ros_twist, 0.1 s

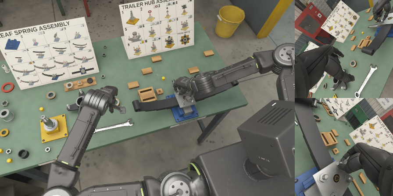R 482 -1 115, 0 0 -100, 91 42 0, 0, tips 13 30 103, 14 48 104, 6 37 62, -9 35 55, -18 33 50. L 452 311 233, 0 0 -100, -90 43 0, 45, tips 13 0 104, 13 -79 106, 6 -37 62, -8 -34 55, -18 -33 50. Base. Camera 41 323 988, 45 -17 -88, -30 -95 3

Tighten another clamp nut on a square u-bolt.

right_twist: {linear: {x: 0.000, y: 0.000, z: 0.000}, angular: {x: 0.00, y: 0.00, z: 0.00}}
right_gripper: {position: 0.012}
right_thumb: {thumb_x: -0.006, thumb_y: -0.018, thumb_z: 0.005}
right_index: {index_x: -0.003, index_y: 0.016, index_z: -0.001}
right_middle: {middle_x: 0.000, middle_y: 0.000, middle_z: 0.000}
right_ring: {ring_x: 0.000, ring_y: 0.000, ring_z: 0.000}
right_little: {little_x: 0.000, little_y: 0.000, little_z: 0.000}
left_twist: {linear: {x: 0.000, y: 0.000, z: 0.000}, angular: {x: 0.00, y: 0.00, z: 0.00}}
left_gripper: {position: 0.045}
left_thumb: {thumb_x: 0.000, thumb_y: 0.000, thumb_z: 0.000}
left_index: {index_x: 0.000, index_y: 0.000, index_z: 0.000}
left_middle: {middle_x: 0.000, middle_y: 0.000, middle_z: 0.000}
left_ring: {ring_x: 0.000, ring_y: 0.000, ring_z: 0.000}
left_little: {little_x: 0.000, little_y: 0.000, little_z: 0.000}
cmd_vel: {linear: {x: 0.000, y: 0.000}, angular: {z: 0.00}}
